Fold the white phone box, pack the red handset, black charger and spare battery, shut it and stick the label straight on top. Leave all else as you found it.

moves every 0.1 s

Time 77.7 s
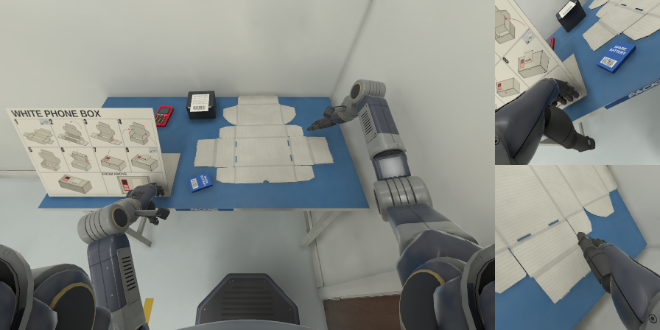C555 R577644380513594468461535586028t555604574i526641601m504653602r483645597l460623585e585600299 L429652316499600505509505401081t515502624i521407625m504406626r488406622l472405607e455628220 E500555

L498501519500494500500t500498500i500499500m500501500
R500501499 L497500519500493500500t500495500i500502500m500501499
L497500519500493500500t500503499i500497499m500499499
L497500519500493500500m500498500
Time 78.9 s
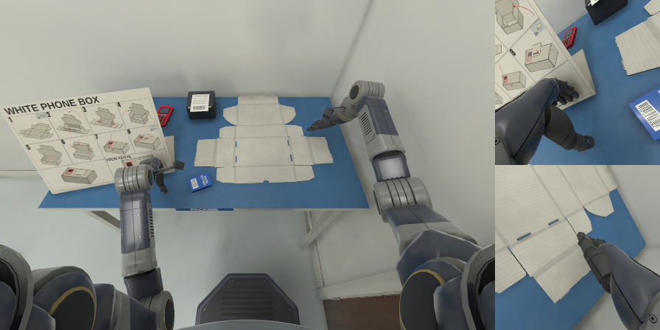C555 R577644380514594469462534586028t555604574i526641600m504653602r483645597l460623585e585600298 L426653343498600505540505409078t515500624i521408625m504406625r488406622l472405607e450632245 E500555

L499500503500499500500
hold
Lm501500500
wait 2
R499499499 Li500498500
Li500498501
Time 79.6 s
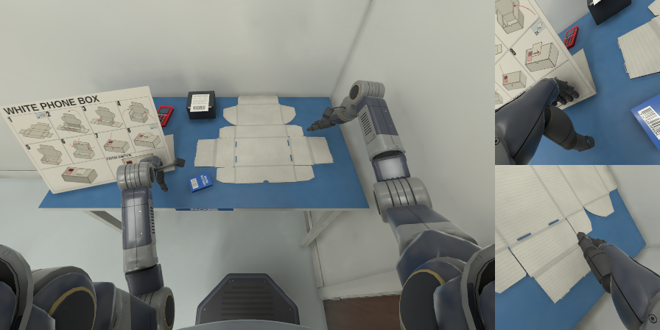C555 R577644380514594469462534586028t555604574i526641600m504653602r483645597l460623585e585600298 L426653344498600505541505409078t515500624i521408625m504406625r488406622l472405607e450632246 E500555

R499499499
hold
hold
L512495494i501497499m500501500
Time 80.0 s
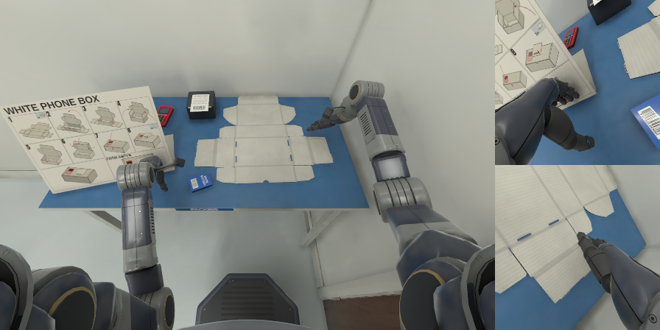C555 R577644380514594469462534586028t555604574i526641600m504653602r483645597l460623585e585600299 L426652344498600505541505409078t515500624i521407626m504406625r488406622l472405607e450632246 E500555

L525489489500499500500
L531485487i500500499
L532485489499499500500
L535484495498500499500
